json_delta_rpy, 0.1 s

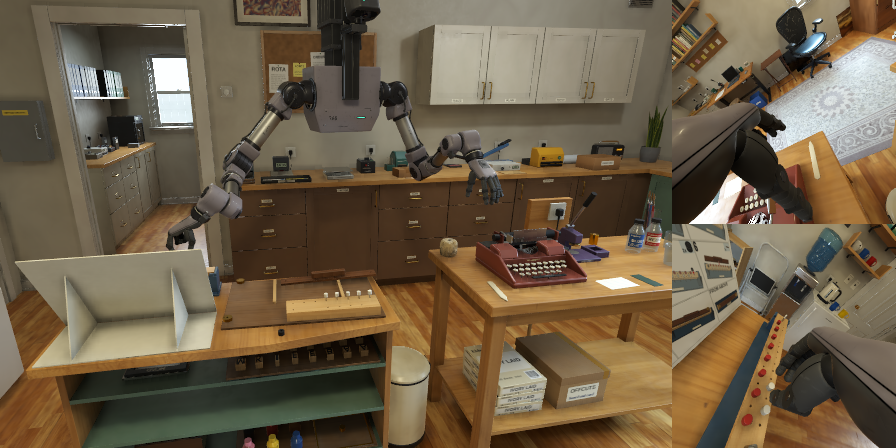R 322 -685 987, -1 -7 -100, -31 -95 7, 21, tips 15 28 125, 22 64 126, 5 63 125, -12 42 60, -28 39 54. L 488 350 1125, 0 0 -100, -100 0 0, 96, tips 15 12 123, 26 -105 124, 5 -106 125, -16 -106 122, -40 -102 103. Base. Camera 1654 -631 1478, -90 33 -30, 35 94 -1

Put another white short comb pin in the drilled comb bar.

{"right": {"position": {"x": 12.7, "y": 17.7, "z": 2.8}, "rotation": {"roll": 0.2, "pitch": 0.0, "yaw": 2.9}, "grip": 0.20, "thumb": {"thumb_x": 0.0, "thumb_y": 0.9, "thumb_z": 0.0}, "ring": {"ring_x": 0.1, "ring_y": -0.3, "ring_z": 1.0}}}
